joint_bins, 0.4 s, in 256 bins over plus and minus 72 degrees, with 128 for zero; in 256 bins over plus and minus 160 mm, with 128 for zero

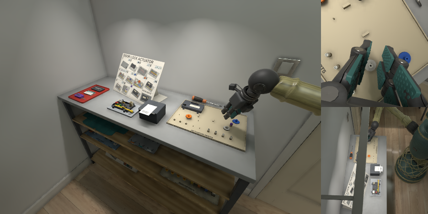R joints 152 84 43 128 -93 -79 42, 603 -443 98, 43 1 -90, 2 -100 0, 22. Torso joints 482. Base. Camera 137 -18 490, 82 -14 -55, -17 -98 0

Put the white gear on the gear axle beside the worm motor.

125 131 127 129 124 130 128 50 128 128 128 128
